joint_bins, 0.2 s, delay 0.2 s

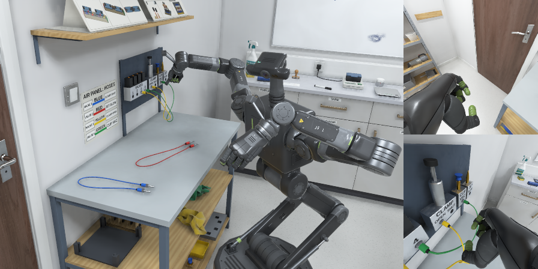R joints 61 123 -40 105 68 -95 124, 249 -710 262, 38 -30 -88, -61 -79 0, 15, tips 17 26 107, 17 68 108, 6 44 74, -10 40 66, -21 39 60. L joints -12 107 53 120 95 -68 77, 461 277 284, 18 -45 -88, -93 -36 0, 13, tips 17 -27 106, 17 -67 107, 6 -44 74, -10 -40 66, -22 -39 59. Torso joints 181. Base. Camera 1009 1086 792, -45 -80 -39, -88 47 4

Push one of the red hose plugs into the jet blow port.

153 142 116 139 146 151 82 39 128 128 128 128 128 128 128 128 128 128 128 128 128 128 128 128 128 128 128 128 128 128 35 128 128 128 128 128 128 128 128 128 128 128 128 128 128 128 128 128 128 128
